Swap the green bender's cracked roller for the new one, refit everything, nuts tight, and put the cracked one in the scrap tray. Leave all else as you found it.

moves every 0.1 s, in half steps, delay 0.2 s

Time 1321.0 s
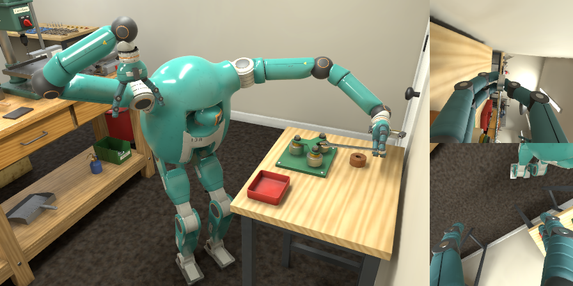C530 R433607497500600500586500551126t500425646i512574647m488574647e368585499 L629659501462511408500401488000t500506642i512490647m488489648e604617600

L484458511
L469468518
L456486525
L458494524
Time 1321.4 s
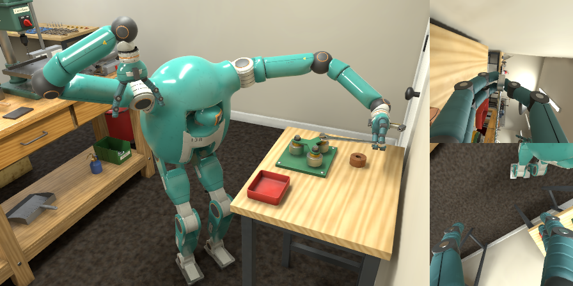C530 R433607497500600500586500551126t500425646i512574647m488574647e368585499 L627651502462511408500401488000t500506642i512490647m488489648e603612604

L469498518
L483500509
hold
L500500500
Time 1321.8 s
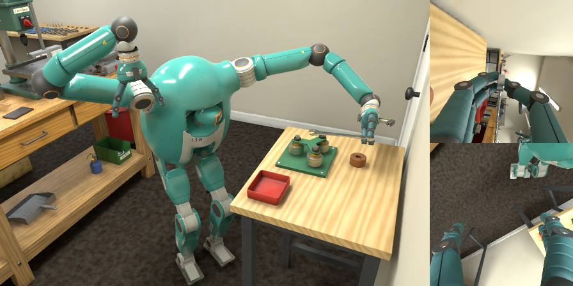C530 R433607497500600500586500551126t500425646i512574647m488574647e368585499 L619649507462511408500401488000t500506642i512490647m488489648e603608614

hold
hold
B497495500
B493487499
B488479498
